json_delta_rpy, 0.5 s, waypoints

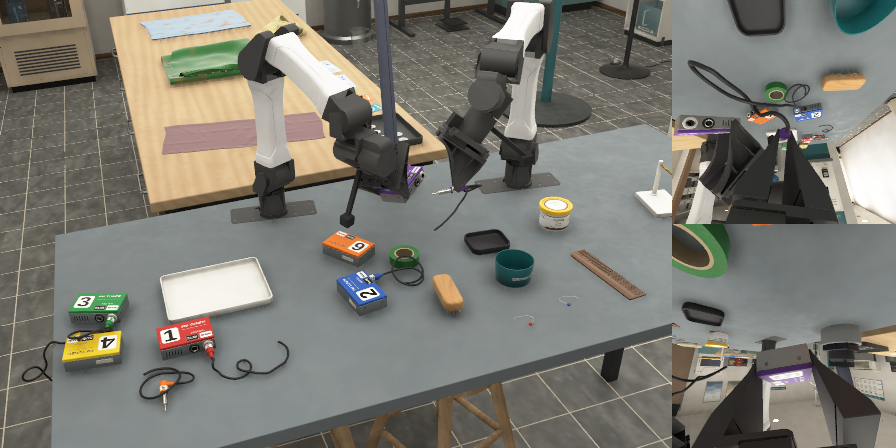R 226 -50 102, -45 66 -61, -71 -67 -21, 60. L 337 54 167, 7 -60 -80, 97 -14 19, 12. Camera 1529 -363 831, -85 12 -51, 17 99 -4

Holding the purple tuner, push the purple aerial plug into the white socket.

{"right": {"position": {"x": -3.8, "y": 6.8, "z": 0.2}, "rotation": {"roll": 0.2, "pitch": 0.2, "yaw": 1.8}, "grip": 0.66}, "left": {"position": {"x": -41.2, "y": 21.0, "z": -7.1}, "rotation": {"roll": 2.3, "pitch": -2.3, "yaw": -20.1}, "grip": 0.02}}
